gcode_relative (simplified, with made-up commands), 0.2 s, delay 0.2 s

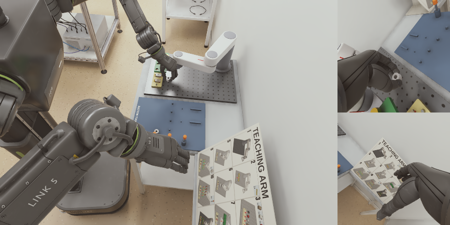R 443 -300 355, 0 0 -100, 100 0 0, 81, tips 13 -10 103, 18 89 104, 3 90 105, -11 90 102, -24 88 86. L 490 188 105, 1 0 -100, -91 41 -1, 11, tips 13 -27 104, 20 -51 105, 5 -50 105, -8 -33 49, -18 -33 44. Base. Camera 439 -487 807, 5 57 -82, 100 -5 2

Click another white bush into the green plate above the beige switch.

T1 G91 G1 X-0.1 Y0.4 Z0.1
T2 G91 G1 X-10.7 Y15.5 Z-1.3 A-0.1 B0.1 C-1.1 S0.0
